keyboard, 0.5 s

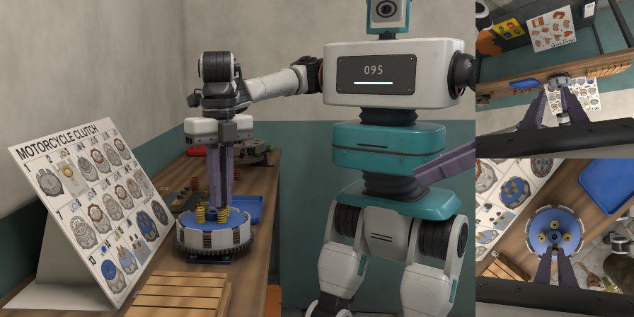R -38 258 860, 0 100 0, 87 0 50, 13. L 330 199 784, -83 50 26, -30 0 -95, 40. Base. Camera 1196, 0 20 98, 100 2 0

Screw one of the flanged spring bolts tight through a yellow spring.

R> e20 z11
